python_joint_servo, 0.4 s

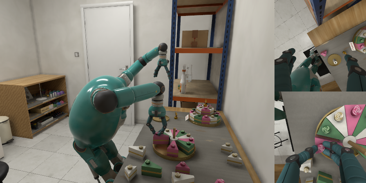R joints 109 97 -70 127 107 -89 61, 395 -290 101, 0 -1 -100, 100 -7 0, 11, tips 0 -14 145, 12 14 146, -12 14 147. L joints 148 94 -84 106 -57 113 12, 394 316 295, 0 1 -100, 80 -60 0, 126, tips 0 75 145, 12 -74 147, -12 -74 147. Torso joints 397. Base. Camera 446 -1154 541, -17 95 -25, 98 17 -1
right.servo_j([1.899, 1.686, -1.230, 2.224, 1.860, -1.558, 1.057])
right.gripper.move(0.011)
right.move_thumb(0.000, -0.014, 0.145)
right.move_index(0.012, 0.014, 0.146)
right.move_middle(-0.012, 0.014, 0.147)
left.servo_j([2.577, 1.644, -1.472, 1.853, -1.003, 1.976, 0.210])
left.gripper.move(0.126)
left.move_thumb(0.000, 0.075, 0.145)
left.move_index(0.012, -0.074, 0.147)
left.move_middle(-0.012, -0.074, 0.147)
torso.move(0.397)
base.move(0.000, 0.000, 0.000)

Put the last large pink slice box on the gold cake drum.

right.servo_j([1.882, 1.669, -1.237, 2.226, 1.831, -1.535, 1.062])
right.gripper.move(0.000)
right.move_thumb(0.000, -0.009, 0.143)
right.move_index(0.012, 0.012, 0.145)
right.move_middle(-0.012, 0.009, 0.145)
